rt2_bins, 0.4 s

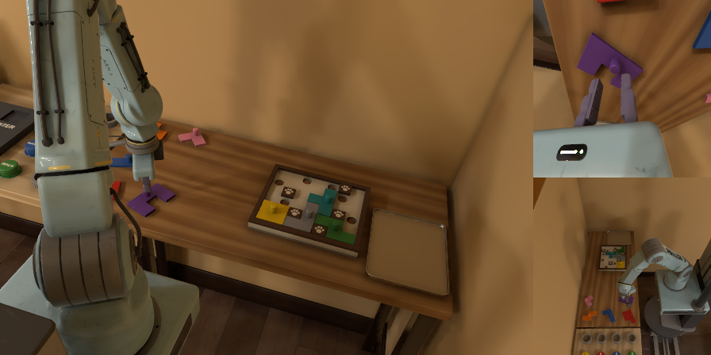R 422 124 56, 0 0 -100, 87 49 0, 28. Base. Camera -249 -307 726, 74 16 -65, 28 -96 7

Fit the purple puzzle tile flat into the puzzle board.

0 128 132 127 128 128 128 154 128 128 128
